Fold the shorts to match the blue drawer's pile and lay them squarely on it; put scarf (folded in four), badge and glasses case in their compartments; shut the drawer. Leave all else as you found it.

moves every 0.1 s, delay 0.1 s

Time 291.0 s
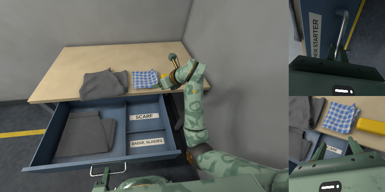C552 R518602350462577551580500560070e549607269 L457658260491552585508586449012e417592172 E494552

L501501488
L501501489
L501501490
L501501489
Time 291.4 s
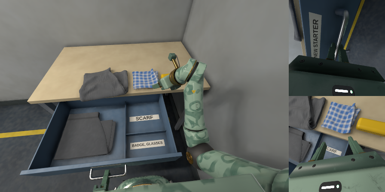C552 R518602350462577551580500560070e549607269 L458658258491552585508586449012e417591170 E494552

L501501489
L501501489
L501501491
hold
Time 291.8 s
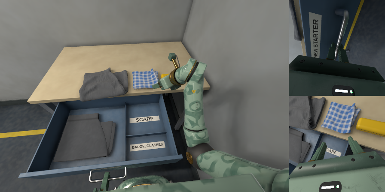C552 R518602350462577551580500560070e549607269 L458658256491552585508586449012e416590170 E494552

hold
L500500499500500500500
hold
hold
hold
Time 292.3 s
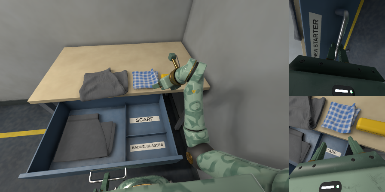C552 R518602351462577551580500560070e549607269 L458658256491552585508586449012e416591170 E494552

hold
L500500500
hold
hold
hold
L500500500500500500522
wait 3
L500499498
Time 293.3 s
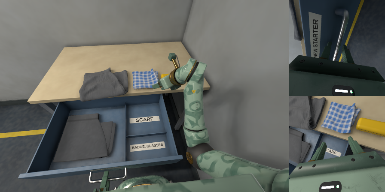C552 R518602351462577551580500560070e549607269 L458658256491552585508586449034e417591170 E494552

L501497492499501501500
L502495486
L502492484
L500490485500500501504
